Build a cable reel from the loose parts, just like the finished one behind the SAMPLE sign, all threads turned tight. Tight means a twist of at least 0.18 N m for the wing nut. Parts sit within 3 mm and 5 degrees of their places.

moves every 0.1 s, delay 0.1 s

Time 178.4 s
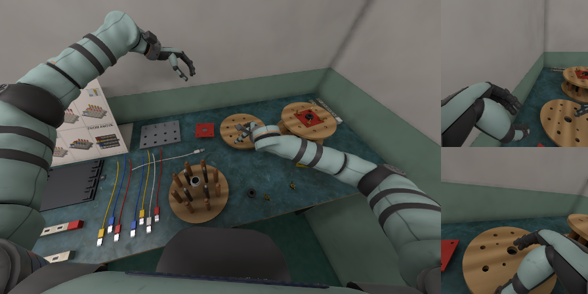C554 R523612353450582529550499587080t512490603i520588605m505590605e599582286 L472564381552581474455500411026t513480605i521441605m506441605e408542306 E503549

Re502513509 L501498498e500509505
Re501510507 Le500508504
Re501507505 L501499498e501507504
R500499498 Le501505502
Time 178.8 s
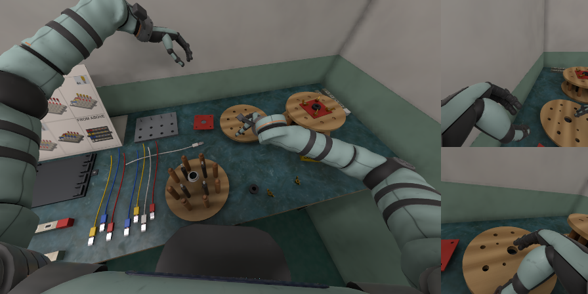C556 R522603349450582529550499587080t512490603i520588605m505590605e600579285 L472555377552581474455500411026t513480605i521441605m506441605e407537303 E503549

hold
hold
hold
hold
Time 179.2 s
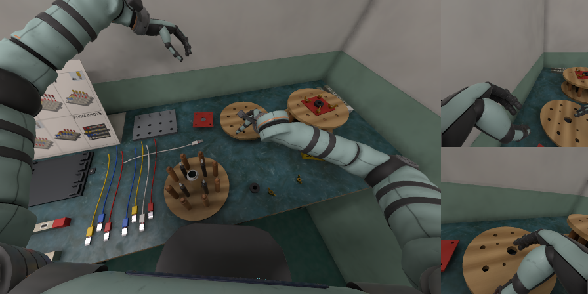C556 R522601348450582530550499587080t512490603i520588605m505590605e600578285 L471553376552581474455500411026t513480605i521441605m506441605e406535303 E503549

L500500499
hold
hold
B500501496
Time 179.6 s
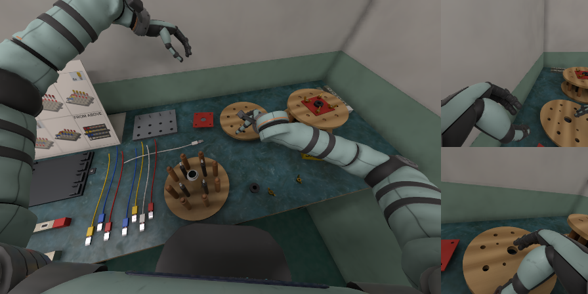C556 R522601348450582529550499587080t512490603i520588605m505590605e600578285 L471553376552581474455500411026t513480605i521441605m506441605e406536303 E503549

B502506484
B505513467
B507519452
R498500501 B508523442
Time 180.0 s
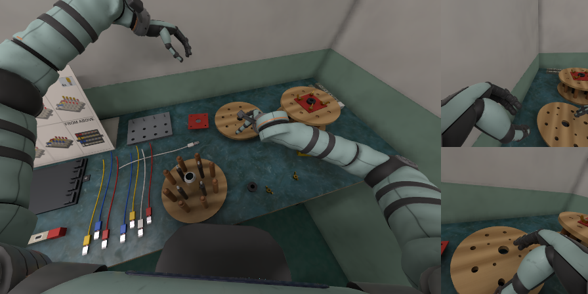C556 R522601349450581530550499587080t512490603i520588605m505590605e599578288 L471553377552581474455500411026t513480605i521441605m506441605e405536301 E503549

B509524438
B509522441
B507519450
B504514464
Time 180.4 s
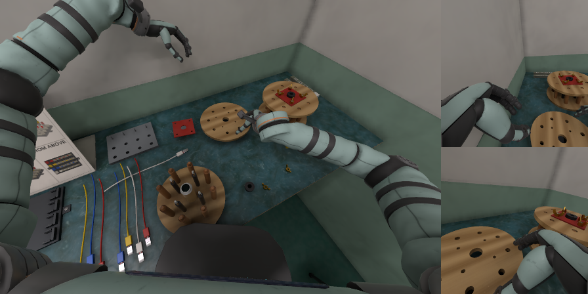C556 R523602348450582529550499587080t512490603i520588605m505590605e600578287 L472553376552581473455500411026t513480605i521441605m506441605e407536301 E503549

B502507481
hold
hold
hold
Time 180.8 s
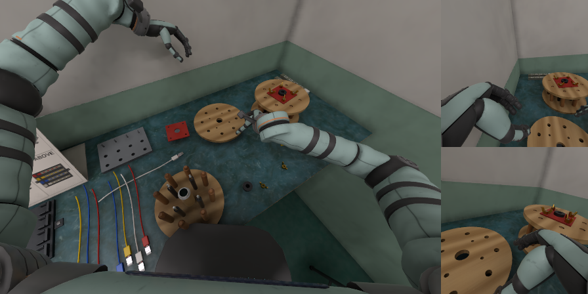C556 R523601348450582530550499587080t512490603i520588605m505590605e600578285 L472553376552581474455500411026t513480605i521441605m506441605e407536303 E503549

hold
hold
hold
hold
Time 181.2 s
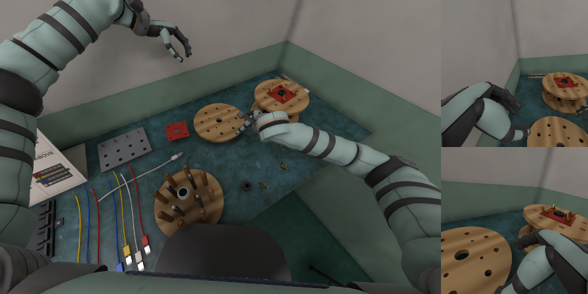C556 R522602348450582529550499587080t512490603i520588605m505590605e600578285 L471553376552581474455500411026t513480605i521441605m506441605e406536303 E503549

hold
hold
hold
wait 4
R502503499 L503498499t500504500i499496500m500496500
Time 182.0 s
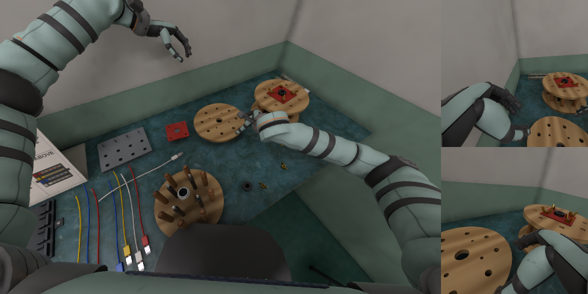C556 R522602348450582529550499587080t512490603i520588605m505590605e600578285 L471553376552581474455500411026t513480605i521441605m506441605e406536303 E503549

R504507499 L505501499t500510500i499490500m500490500
R505509499 L504516499t500515500i500485500m500485500
R504508499500500501500 L502534499t500518500i500483500m500482500
R502504499 L500547499500501500500t500519500i500482500m500482500
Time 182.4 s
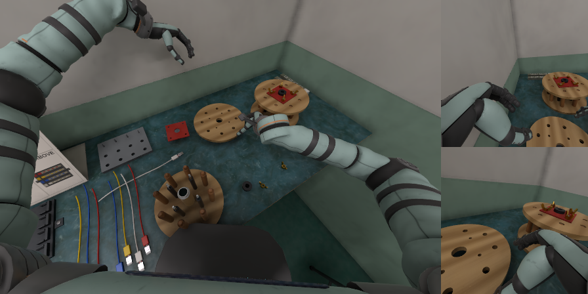C556 R524605349450582529550499587080t512490603i520588605m505590605e601579284 L473557377552581474455500411043t512488605i520433605m506433605e407538303 E503549

L499556499t500517499i500484499m500483500
R500499499 L500559499
L500558498i500495499
L501557498e506528498
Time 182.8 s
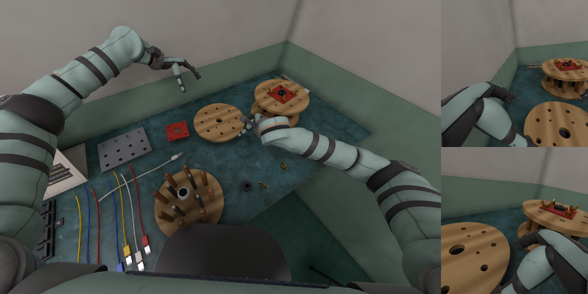C556 R524606348450581529550500587080t512490603i520588605m505590605e602580283 L473580377552581473454500411081t512508604i520412605m506412606e406551302 E503549

L500552498
L500538499
L501524499
L500510498
